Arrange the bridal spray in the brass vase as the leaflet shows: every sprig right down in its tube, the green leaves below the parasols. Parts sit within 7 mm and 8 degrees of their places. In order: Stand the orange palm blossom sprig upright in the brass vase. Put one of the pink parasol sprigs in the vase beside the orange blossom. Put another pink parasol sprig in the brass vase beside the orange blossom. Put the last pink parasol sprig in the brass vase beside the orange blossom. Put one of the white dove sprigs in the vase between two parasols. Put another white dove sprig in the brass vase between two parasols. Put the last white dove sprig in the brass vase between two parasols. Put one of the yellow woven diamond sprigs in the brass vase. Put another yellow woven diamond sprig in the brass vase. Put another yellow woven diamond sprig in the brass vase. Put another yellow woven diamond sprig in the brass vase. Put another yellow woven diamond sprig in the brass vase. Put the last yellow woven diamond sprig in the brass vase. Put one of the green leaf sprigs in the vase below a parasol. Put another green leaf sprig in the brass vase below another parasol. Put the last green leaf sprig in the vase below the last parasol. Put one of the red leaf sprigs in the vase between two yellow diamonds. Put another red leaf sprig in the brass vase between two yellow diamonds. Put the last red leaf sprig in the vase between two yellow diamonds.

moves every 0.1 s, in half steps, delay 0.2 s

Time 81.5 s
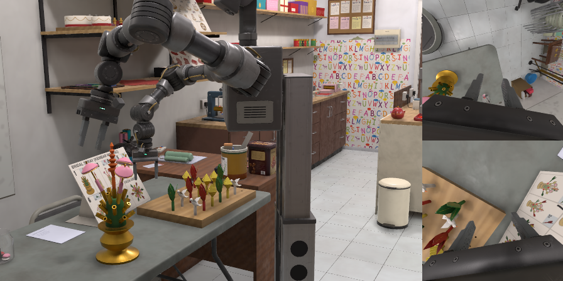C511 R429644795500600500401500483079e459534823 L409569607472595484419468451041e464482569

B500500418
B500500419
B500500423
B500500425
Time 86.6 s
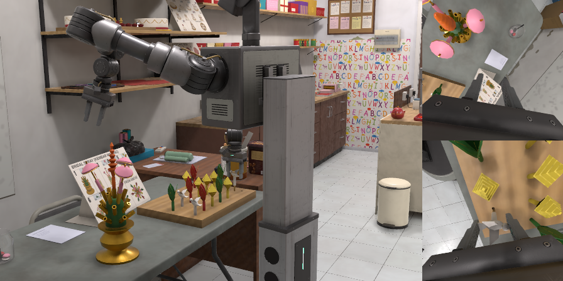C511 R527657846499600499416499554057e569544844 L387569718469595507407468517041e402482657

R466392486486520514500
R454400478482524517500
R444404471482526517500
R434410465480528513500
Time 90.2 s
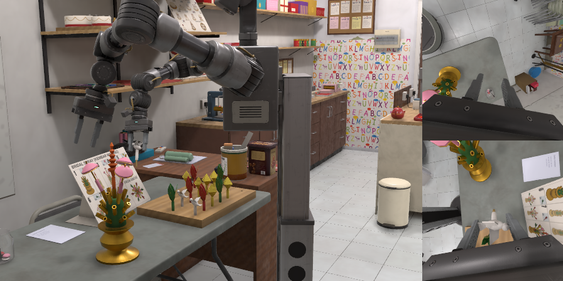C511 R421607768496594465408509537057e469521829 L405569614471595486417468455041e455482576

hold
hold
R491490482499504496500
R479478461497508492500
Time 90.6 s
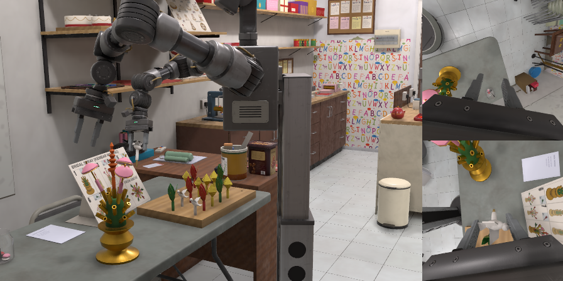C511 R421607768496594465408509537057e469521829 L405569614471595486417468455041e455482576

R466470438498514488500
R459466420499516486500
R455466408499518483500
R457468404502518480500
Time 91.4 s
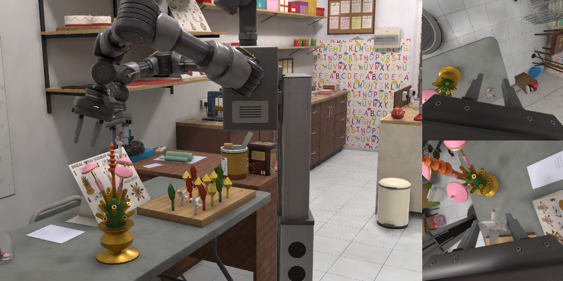C511 R407596739508593465421528555057e449517805 L405569614471595486417468455041e455482576

R467494398510518477500
R472504400511518478500e475492333
R481524412508516484500e489504361
R493542434505512491500e496528401
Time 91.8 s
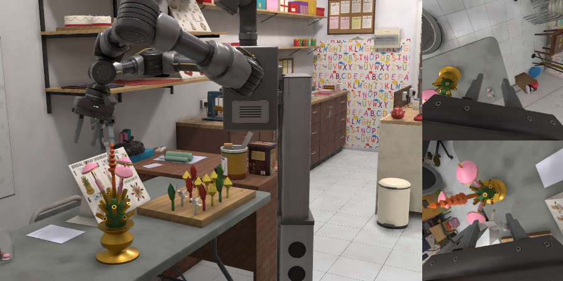C511 R399594717520593469435536566057e439515775 L405569614471595486417468455041e455482576

R506550462
R509546483
R508538494
R506528495
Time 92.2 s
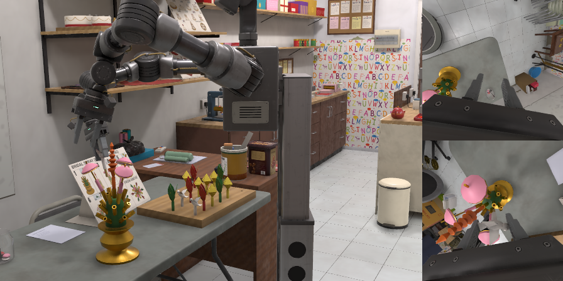C511 R398602704523593471442538572057e437519753 L405569614471595486417468455041e455482576

R503514495
R502504496
hold
hold
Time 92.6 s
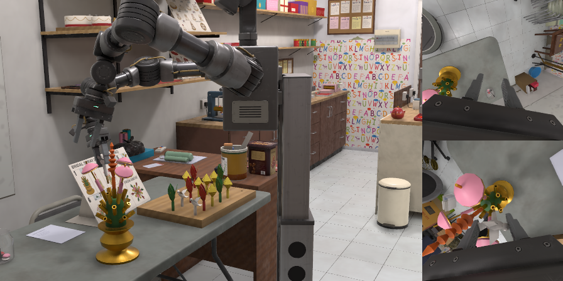C511 R399607704523593470442538572057e437523752 L405569614471595486416468455041e455482576

R500500503499502498500
hold
hold
R500500497
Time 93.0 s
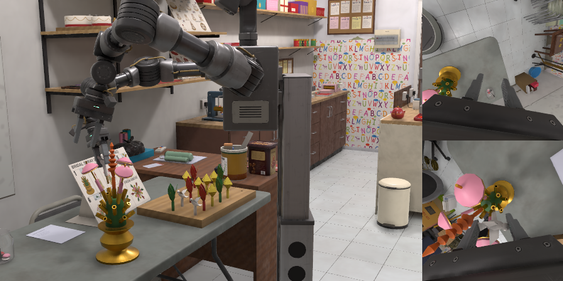C511 R399607704524592470443538572057e437523752 L405569614471595486417468455041e455482576

R501504494
R501508494
R502510496
R502510496
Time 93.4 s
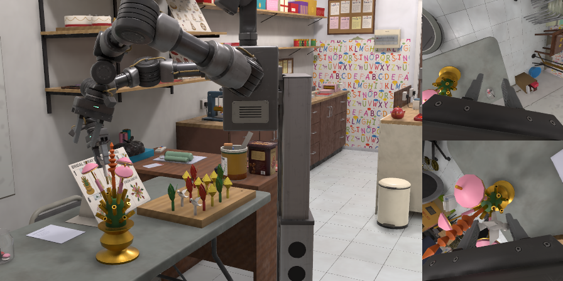C511 R399608703524592470443538572057e437524752 L405569614471595486417468455041e455482576

R502510496
R503510498
R503508498
R503508498
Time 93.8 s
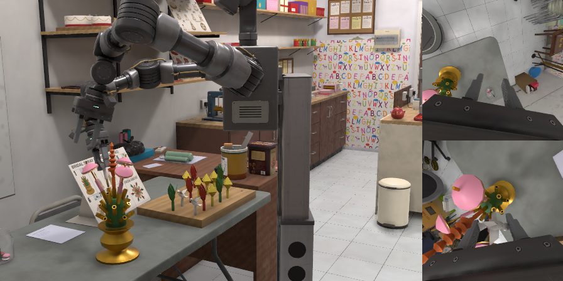C511 R400610702524592470443538572057e437525750 L405569614471595486416468455041e455482576

R503510498
R503510498
R503510498
R503510495
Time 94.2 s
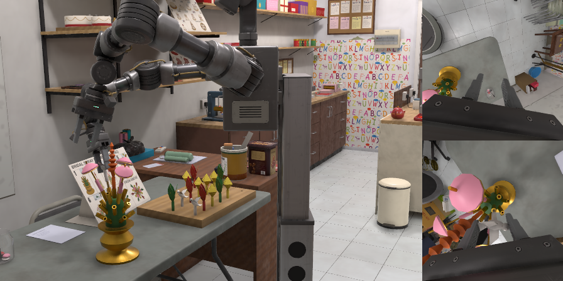C511 R400612701524592470443538572057e437527750 L405569614471595486417468455041e455482576

R503510495
R503510498
R502510499
R502510499
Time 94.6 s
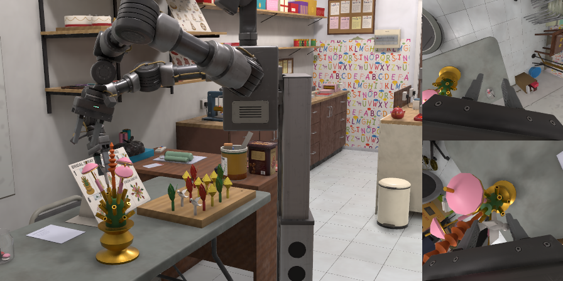C511 R401614700524592470443538572057e437528750 L405569614471595486417468455041e455482576

R503510498
R503510498
R505510496
R503508498
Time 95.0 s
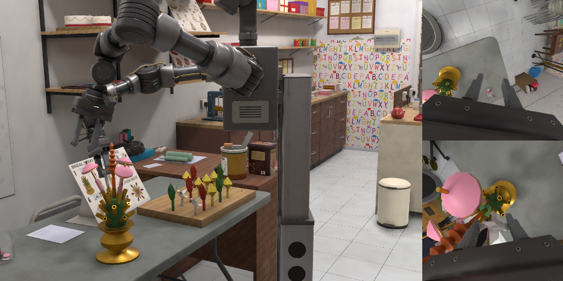C511 R401616700524592470443538572057e438530749 L405569614471595486417468455041e455482576

hold
hold
R500500500
hold
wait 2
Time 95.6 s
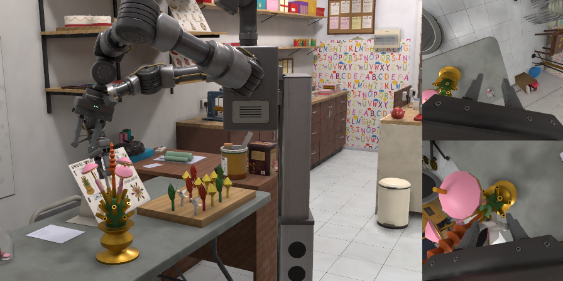C511 R402617700524592470443538572057e438531749 L405569614471595486417468455041e455482576

R500500500500500500515
R500500500500500500511
hold
hold
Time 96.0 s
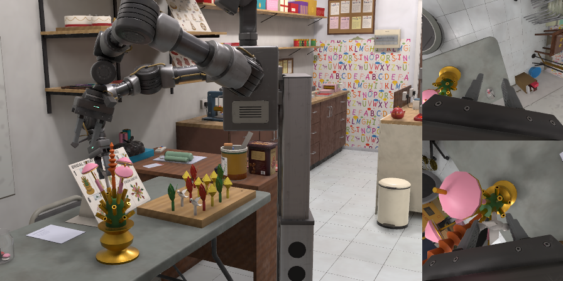C511 R402617700524592470443538572057e438531749 L405569614471595486417468455041e455482576

hold
hold
R500494503
R497482505
R492466512
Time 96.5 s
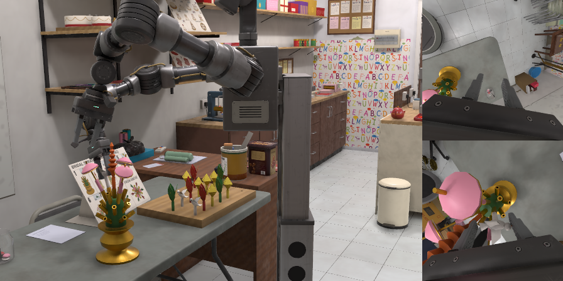C511 R402617700524592470443538572068e438531749 L405569614471595486417468455041e455482576

R488448517
R486434527500498500500
R491432546500496500500
R500442567501496502504
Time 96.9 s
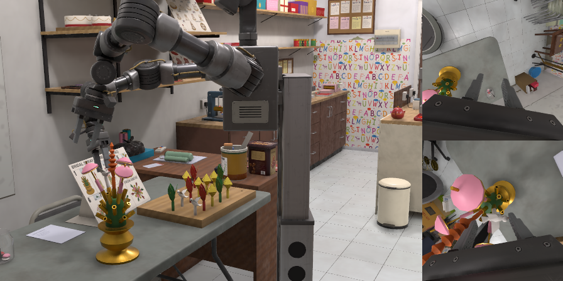C511 R400609702524592470443538572068e437526751 L405569614471595486416468455041e455482576

R517466589501494502500
R534490603502492499509e509476611
R545510608500492497500e517488612
R548522602500492497500e521500603
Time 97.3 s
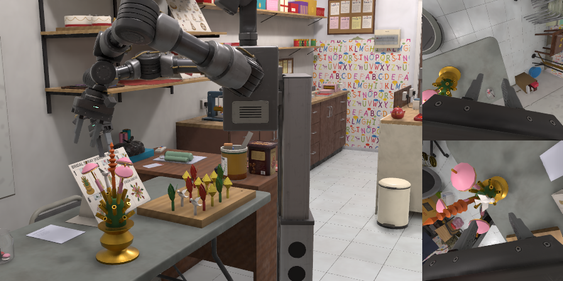C511 R401599718524593472439537570076e437518764 L405569614471595486416468455041e455482576

R554530597502492499500
R557536590503492500500
R558540589502492503500
R563544588502492503503
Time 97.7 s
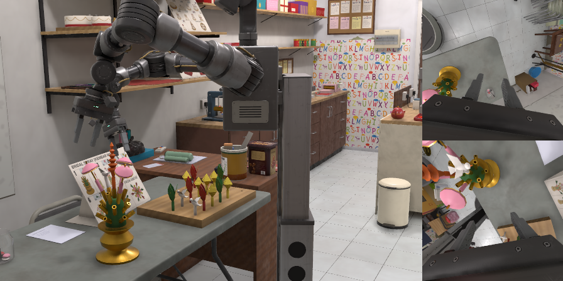C511 R412604739526593474436537567077e442517787 L405569614471595486416468455041e455482576

R564546584504492505500
R566546583505490506500e543512576
R566546580506490508500
R567546577507492509500
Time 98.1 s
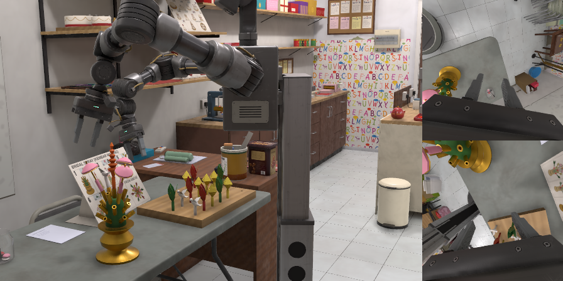C511 R425614757524594477430533564080e450521807 L405569614471595486416468455041e455482576

R568548576509492511500
R569548578509490511500
R568546579510490513500
R568546579511492514500e563514557
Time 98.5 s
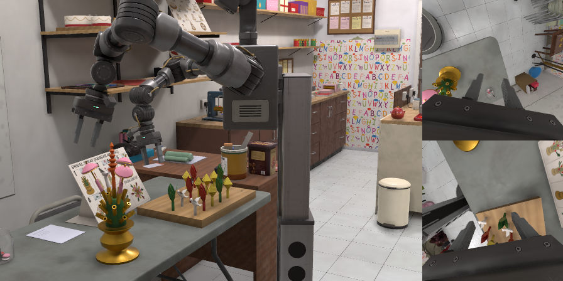C511 R440624774518597484424524560080e461525822 L405569614471595486416468455041e454482576

R568548579511492517500e570514556
R563546573510492515500
R556544568510492513500
R547542559510492513500
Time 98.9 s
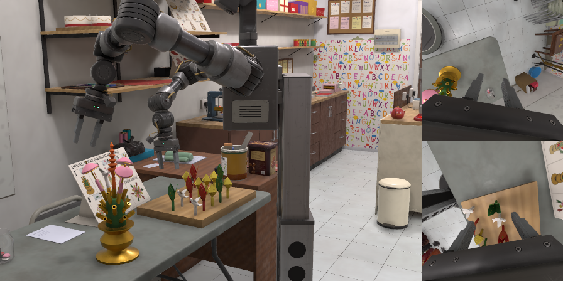C511 R454634790508599493418511557080e475528834 L405569614471595486416468455041e455482576

R533540545507494509500
R521534529505496506500
hold
R501504502
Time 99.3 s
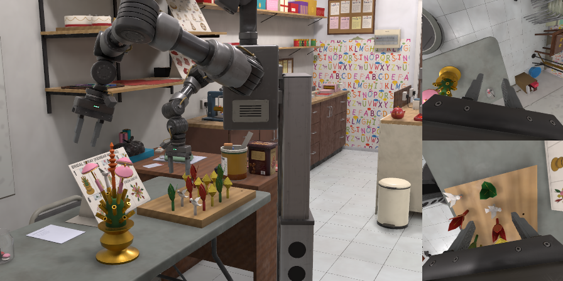C511 R463643801501600499415501553080e488533841 L406569614471595486417468455041e454482576

hold
hold
R503526500
R507556502
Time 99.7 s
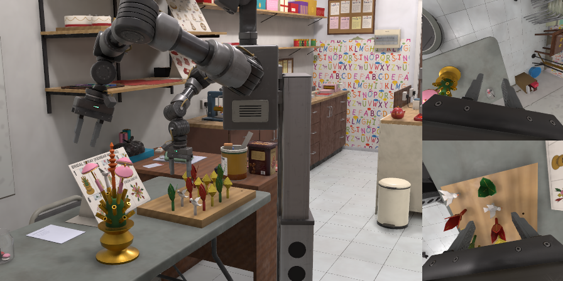C511 R463644802500600500415500552080e489534842 L405569614471595486417468455041e454482576

R507582502501502502500
R504596502
R501584502
R501560502
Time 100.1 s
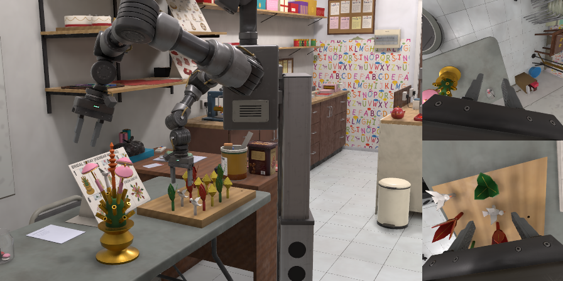C511 R465657802500600500415500553080e487540839 L405569614471595486417468455041e454482576

R500540500
R503530500
R502516499
hold
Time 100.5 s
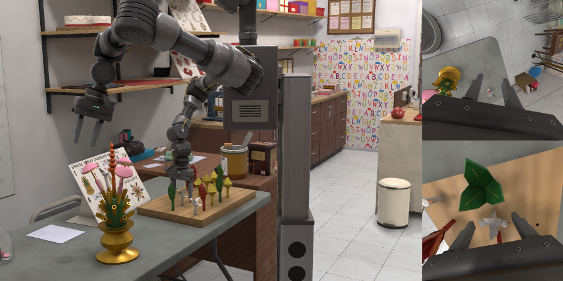C511 R465670803500600500415500553080e485550835 L405569614471595486416468455041e454482576

hold
R500500500500500500460
R500500500500500500460
R500500500500500500460
R500500500500500500460
